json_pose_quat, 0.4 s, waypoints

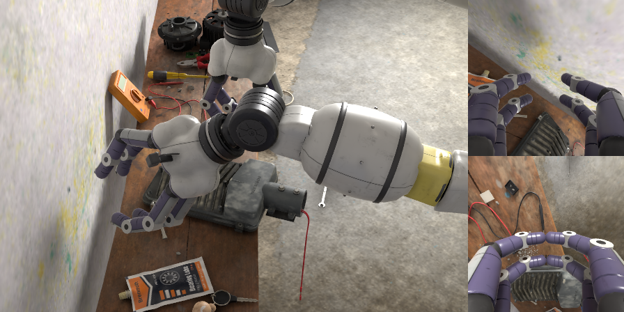R 951 -286 47, 3 5 -100, -80 60 0, 0, tips 29 -12 210, 29 11 210, -29 12 211, -29 -12 211. L 1268 -61 140, 71 -33 -62, 10 -83 55, 70, tips 29 48 233, 29 -48 233, -29 -47 232, -29 48 233. Camera 1301 827 1035, -21 -70 -68, -95 30 -2
{"right": {"position": [0.951, -0.286, 0.047], "rotation": [0.025, -0.445, 0.895, 0.013], "gripper": 0.000, "thumb": [0.029, -0.012, 0.210], "index": [0.029, 0.011, 0.210], "middle": [-0.029, 0.012, 0.211], "ring": [-0.029, -0.012, 0.211]}, "left": {"position": [1.268, -0.061, 0.140], "rotation": [0.250, 0.888, 0.156, 0.354], "gripper": 0.070, "thumb": [0.029, 0.048, 0.233], "index": [0.029, -0.048, 0.233], "middle": [-0.029, -0.047, 0.232], "ring": [-0.029, 0.048, 0.233]}}

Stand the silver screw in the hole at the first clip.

{"right": {"position": [1.037, -0.290, 0.059], "rotation": [0.023, -0.445, 0.895, 0.012], "thumb": [0.029, -0.011, 0.209], "index": [0.029, 0.010, 0.208], "middle": [-0.029, 0.009, 0.209], "ring": [-0.029, -0.009, 0.209]}, "left": {"position": [1.268, -0.061, 0.138], "rotation": [0.250, 0.888, 0.157, 0.353], "thumb": [0.029, 0.047, 0.233]}}
